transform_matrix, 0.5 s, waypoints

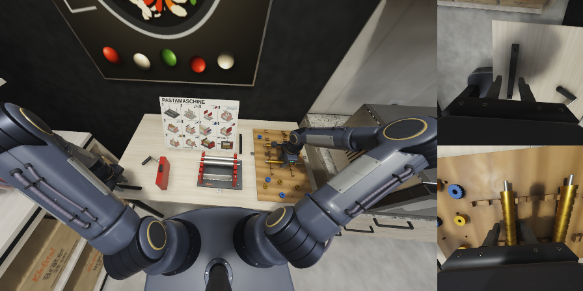R 410 -374 887, 0 1 -100, 99 -14 0, 45. L 323 451 896, 0 0 -100, 99 -16 0, 36. Base. Head -3 55. Camera 45 -4 1596, 57 -3 -82, -6 -100 0
right matrix: 0.138 0.990 0.001 0.410 0.990 -0.138 0.005 -0.374 0.005 0.000 -1.000 0.887; gripper: 0.045
left matrix: 0.158 0.987 -0.003 0.323 0.987 -0.158 -0.001 0.451 -0.001 -0.003 -1.000 0.896; gripper: 0.036
base: 0.000 0.000 0.000
head: -0.060 0.959

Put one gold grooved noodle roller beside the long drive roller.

right matrix: 0.138 0.990 0.000 0.410 0.990 -0.138 0.000 -0.375 0.000 0.000 -1.000 0.886; gripper: 0.000
left matrix: 0.158 0.987 -0.004 0.323 0.987 -0.158 -0.002 0.451 -0.002 -0.003 -1.000 0.896
head: -0.058 0.958
